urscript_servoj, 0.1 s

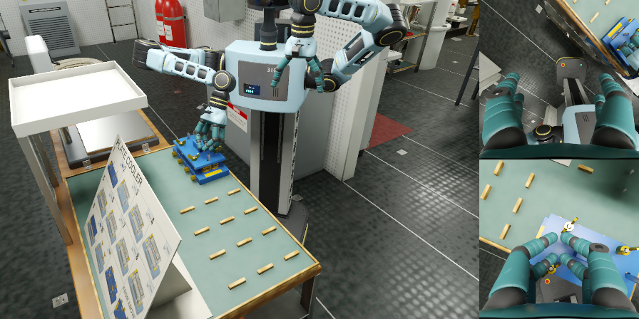R joints 113 34 -103 127 -105 88 19, 440 -99 112, 50 -14 -86, -28 -96 0, 3, tips 19 -10 131, 19 9 131, -19 8 130, -19 -10 131. L joints 157 39 -118 96 -40 104 -39, 373 176 340, 0 0 -100, 0 -100 0, 112, tips 19 66 131, 19 -66 131, -19 -66 131, -19 66 131. Torso joints 624. Base. Camera 1299 331 710, -78 -28 -56, -33 94 -2
servoj([1.9720, 0.6000, -1.7982, 2.2198, -1.8278, 1.5411, 0.3303]) # right
rq_move(249) # right
set_thumb([0.019, -0.010, 0.131]) # right
set_index([0.019, 0.009, 0.131]) # right
set_middle([-0.019, 0.008, 0.130]) # right
set_ring([-0.019, -0.010, 0.131]) # right
servoj([2.7383, 0.6798, -2.0646, 1.6838, -0.6911, 1.8127, -0.6854]) # left
rq_move(0) # left
set_thumb([0.019, 0.066, 0.131]) # left
set_index([0.019, -0.066, 0.131]) # left
set_middle([-0.019, -0.066, 0.131]) # left
set_ring([-0.019, 0.066, 0.131]) # left
set_torso([0.624])
set_base([0.000, 0.000, 0.0000])

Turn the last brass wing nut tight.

servoj([1.9925, 0.6474, -1.7930, 2.3242, -1.8122, 1.5670, 0.3788]) # right
rq_move(247) # right
set_index([0.019, 0.010, 0.130]) # right
set_middle([-0.019, 0.012, 0.132]) # right
servoj([2.7411, 0.6815, -2.0640, 1.6865, -0.6907, 1.8140, -0.6839]) # left
set_base([0.000, 0.000, 0.0002])
